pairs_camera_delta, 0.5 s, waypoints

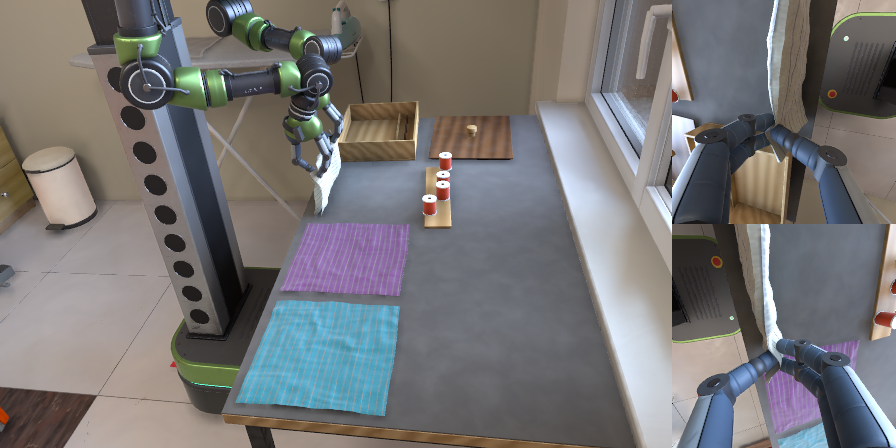R -38 -130 1317, 34 81 48, 92 -18 -35, 0, tips 0 -14 142, 12 0 144, -12 -1 144. L -23 -232 1466, 34 81 48, -92 18 35, 0, tips 0 -6 141, 12 -18 145, -12 -19 145. Base. Camera 729, -11 -83 -55

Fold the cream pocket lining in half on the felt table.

R: position x=+69 y=+54 z=+20 rotation rx=+1.4 ry=-4.2 rz=+6.0 thumb thumb_x=+0 thumb_y=+13 thumb_z=-6 index index_x=+0 index_y=-10 index_z=-5 middle middle_x=+0 middle_y=-12 middle_z=-6 | L: position x=+69 y=+54 z=+20 rotation rx=+1.6 ry=-4.3 rz=+6.2 thumb thumb_x=+0 thumb_y=-11 thumb_z=-7 index index_x=+0 index_y=+11 index_z=-4 middle middle_x=+0 middle_y=+11 middle_z=-4 | base forward=+0 left=+0 turn_left=+0.0
